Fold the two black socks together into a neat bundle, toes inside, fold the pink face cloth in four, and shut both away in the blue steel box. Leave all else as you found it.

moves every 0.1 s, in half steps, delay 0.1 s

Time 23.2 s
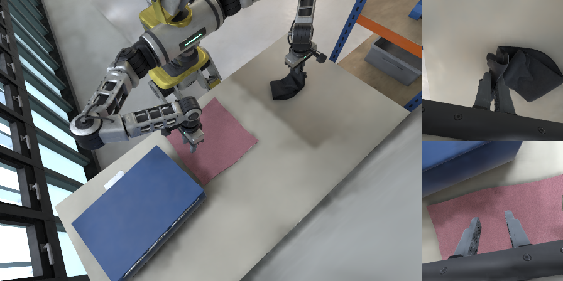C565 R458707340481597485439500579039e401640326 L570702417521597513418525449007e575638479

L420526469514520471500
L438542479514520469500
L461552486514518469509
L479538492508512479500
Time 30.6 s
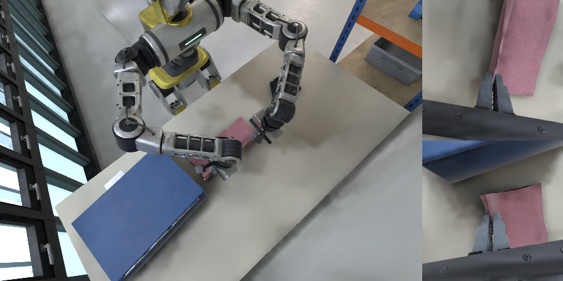C565 R481713316465593506441473576004e431645325 L521714347465593506441473576004e554657414

R510510485501500502518 L511508486500500500528
R505498490 L506498492
R505498490 L505496490
hold
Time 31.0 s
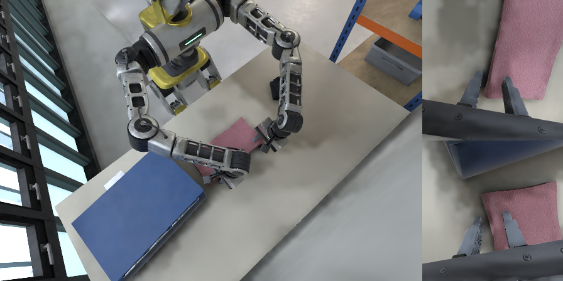C565 R484717312462592509442469575032e437649326 L524717343462592509442469575032e549659410

L501500498500500500500
hold
hold
R507468494494500495500 L505466494494500495500
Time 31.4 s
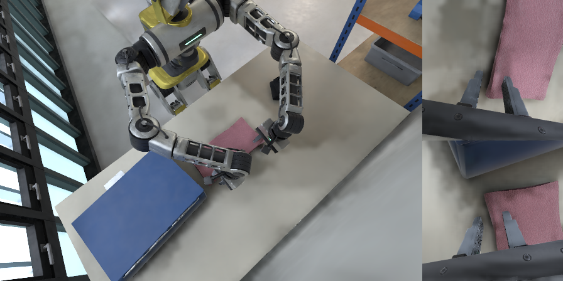C565 R484717311462592509442469575032e438649327 L524717343462592509442469575032e548659409

R507440490489496491503 L514436492489500491510
R496452501492474486500 L539436512490500488500
R486484517498450486500e448474492 L560454535496500487519
R481498522500440487500 L574460545498500486500
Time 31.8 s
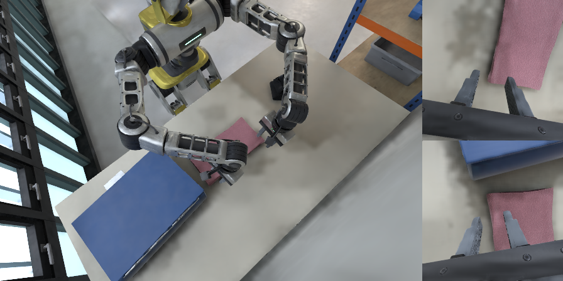C565 R484708311470595499430478568035e433643326 L530706344469595503440478577052e553653413

R480498525502438487505 L574460547499500488510
R480498525507438488500 L572460548500500487500e535462550
R480500523507438490500 L572460548500500485510e532462551
R480500523507440490500 L574460547500500485500
